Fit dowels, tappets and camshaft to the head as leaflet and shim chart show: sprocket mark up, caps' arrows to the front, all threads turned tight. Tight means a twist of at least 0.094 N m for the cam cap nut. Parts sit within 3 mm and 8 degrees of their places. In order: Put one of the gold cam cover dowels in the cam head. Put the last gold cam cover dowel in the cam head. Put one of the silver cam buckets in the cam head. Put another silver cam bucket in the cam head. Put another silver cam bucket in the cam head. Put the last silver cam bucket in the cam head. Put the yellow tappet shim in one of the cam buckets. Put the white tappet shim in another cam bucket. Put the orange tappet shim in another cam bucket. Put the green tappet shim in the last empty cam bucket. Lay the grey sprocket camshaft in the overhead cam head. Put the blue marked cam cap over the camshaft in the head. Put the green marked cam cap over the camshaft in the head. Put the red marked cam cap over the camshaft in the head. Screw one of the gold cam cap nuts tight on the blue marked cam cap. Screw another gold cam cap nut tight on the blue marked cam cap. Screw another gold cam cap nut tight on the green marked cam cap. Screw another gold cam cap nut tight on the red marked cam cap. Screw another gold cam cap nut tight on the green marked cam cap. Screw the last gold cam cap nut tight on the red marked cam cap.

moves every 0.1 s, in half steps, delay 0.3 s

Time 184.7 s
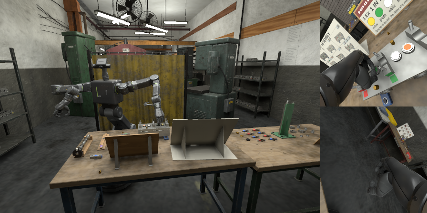C516 R307604540492599508430500428018t517524607i517570608m506543574r490540566l478539560e266559603 L499629552510599501488501599000t517461606i519450608m507457571r491460563l479461557e491543645

L497502500
L497498500
Li501501499
hold
Li500501499
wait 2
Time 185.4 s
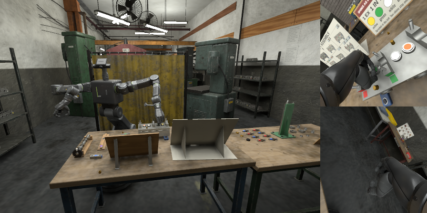C516 R308604540492599508430500428018t517524607i517570608m506543574r490540566l478539560e266559603 L500630552510599501488501599000t517461606i519450607m507457568r490459561l478460555e491543644

hold
Lt501498499
L497500500
hold
L496500499i500501500
L496500499
L494500498t500499499
hold
L494500498
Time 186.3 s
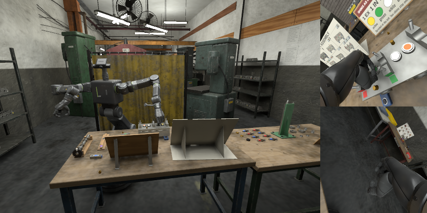C516 R307604540492599508430500428018t517524607i517570608m506543574r490540566l478539560e266559603 L499630552510599501488501599000t518461606i519449607m507457568r490459561l478460555e491543644

hold
hold
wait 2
L497496500i501500500
L497490500t500502500i500495500m500500501r500500501l501500501
L499482502t499509501i498486501m500500502r500500502l500500502
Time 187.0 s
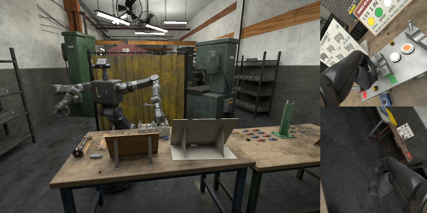C516 R307604540492599508430500428018t517524607i517570608m506543574r490540566l478539560e266559603 L499630552510599501488501599000t517462606i519450607m507457568r490459561l478460555e491544644

L499474502t499514501i497482501m500500506r500502503l500500503
L499474502t500512501r500501503l500500502
L497480500t500507501
Lt500502499r500499502l500500501
Lt500500499i500500499
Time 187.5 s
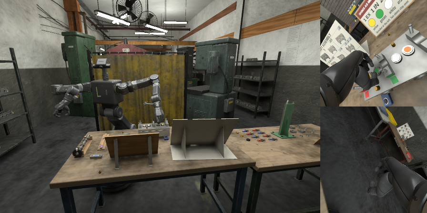C516 R307604540492599508430500428018t517524607i517570608m506543574r490540566l478539560e266559603 L499626552510599501488501599014t517474607i517432608m507457574r490461564l478460558e491542645

hold
Ll501501501
hold
L497496500
L497494500
L497482500
L499464502
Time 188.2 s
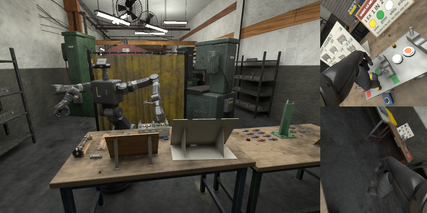C516 R307604540492599508430500428018t517524607i517570608m506543574r490540566l478539560e266559603 L499625552510599501488501599017t517476606i517431607m507457574r490460566l479461560e491542646

L499436502
L497418500
L497426500
L497448500
L497474500
